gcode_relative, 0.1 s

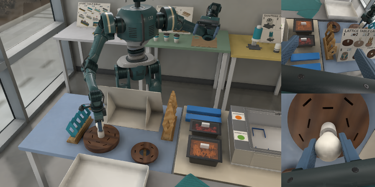R 558 -385 112, 0 -1 -100, -100 0 0, 43. L 410 298 521, 61 -61 -51, -71 -70 0, 110. Base. Camera 1662 -443 1055, -80 22 -56, 28 96 -2

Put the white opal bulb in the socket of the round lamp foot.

T1 G91 G1 X0.2 Y0.1 Z0.4 A0.3 B0.1 C-10.4 S33.0
